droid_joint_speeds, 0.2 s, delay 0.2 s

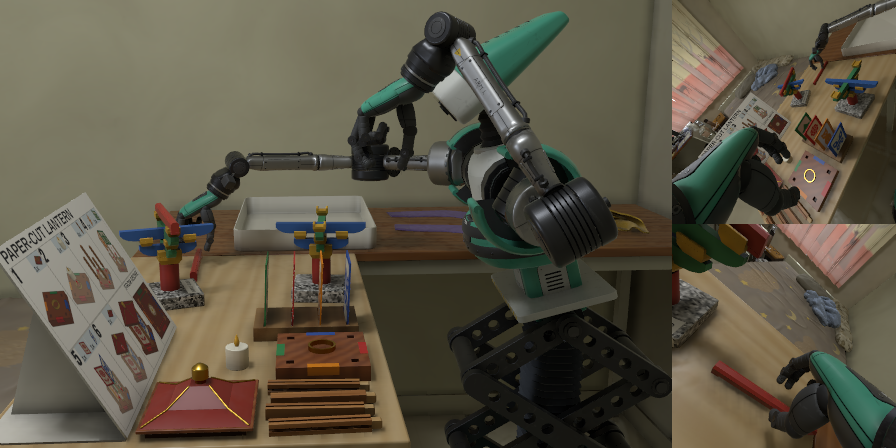R joints 102 35 -84 54 77 -55 13, 764 -259 57, 0 0 -100, 99 14 0, 36, tips 15 21 125, 24 72 126, 6 72 126, -10 40 66, -21 39 59. L joints 133 90 -58 125 116 -101 22, 335 290 338, 0 0 -100, -92 40 0, 40, tips 15 -19 125, 24 -74 125, 6 -74 125, -10 -40 66, -21 -39 60. Torso joints 137. Base. Camera 391 1473 498, 2 -98 -22, -100 -2 0

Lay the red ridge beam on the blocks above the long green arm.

[0.00, -0.01, 0.00, -0.01, 0.00, 0.00, 0.00, 0.63, 0.000, 0.000, 0.000, 0.000, 0.000, 0.000, 0.000, 0.000, 0.000, 0.000, 0.000, 0.000, 0.000, 0.000, 0.000, 0.46, 0.32, -0.41, -0.20, 0.10, -0.20, -0.57, 0.59, 0.000, 0.000, 0.000, 0.000, 0.000, 0.000, 0.000, 0.000, 0.000, 0.000, 0.000, 0.000, 0.000, 0.000, 0.000, -0.003, 0.000, 0.000, 0.00]
